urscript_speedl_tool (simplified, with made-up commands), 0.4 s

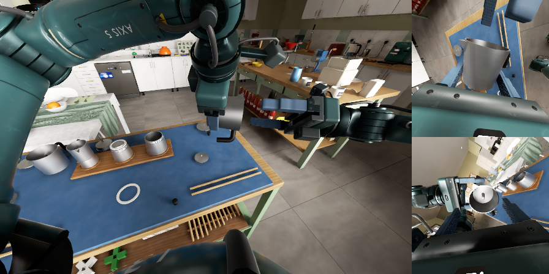R 123 153 273, -98 -1 18, 11 76 64, 94. L 26 154 295, 9 87 49, -18 50 -85, 74. Base. Head 11 39. Camera 1311, 0 62 78, 100 0 0

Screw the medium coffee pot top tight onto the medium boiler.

right: speedl(in_tool([0.000, 0.021, 0.080, 0.01, 0.03, 0.00]), a=5)
right: rq_move(37)
left: speedl(in_tool([0.000, 0.000, 0.000, 0.00, 0.00, 0.00]), a=5)
left: rq_move(107)
set_base([0.000, 0.000, 0.000])
set_head([0.00, 0.00])
